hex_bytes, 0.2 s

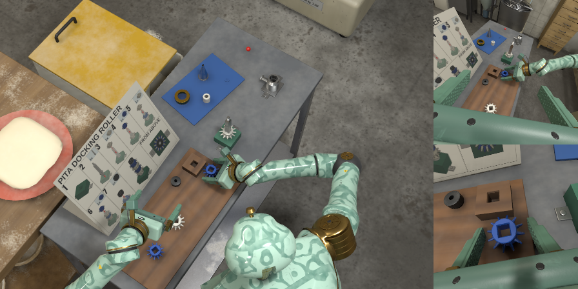R -19 1883 824, -64 68 35, 48 0 88, 68. L -162 1555 586, 34 50 80, 93 -5 -37, 110. Base. Camera 1910, 0 90 44, 100 0 0

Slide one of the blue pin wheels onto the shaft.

7F87F78057F58117F09BE800800800800800800000800800800
